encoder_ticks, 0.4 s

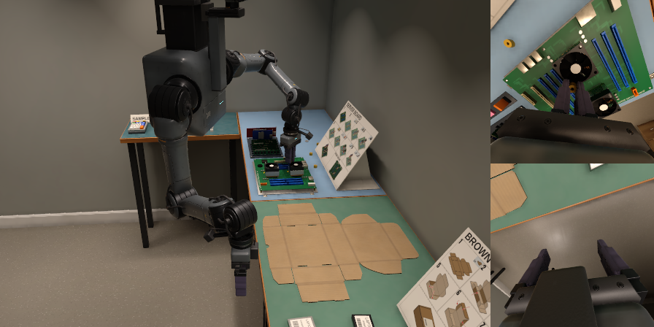R joints -3 -5 39 121 -5 -115 -48, 313 -447 99, 0 0 -100, 24 -97 0, 94. L joints 57 78 -85 125 -70 -21 -72, 297 365 85, 0 0 -100, -43 -90 0, 14. Torso joints 498. Base. Camera 578 -1293 897, -25 86 -45, 96 28 -1
2015,1990,2488,3424,1987,735,1502,94,2694,2935,1076,3472,1249,1806,1223,14,498,0,0,2048

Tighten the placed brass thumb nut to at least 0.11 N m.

2015,1989,2488,3424,1987,735,1502,94,2691,2935,1079,3472,1249,1805,639,9,498,0,0,2048
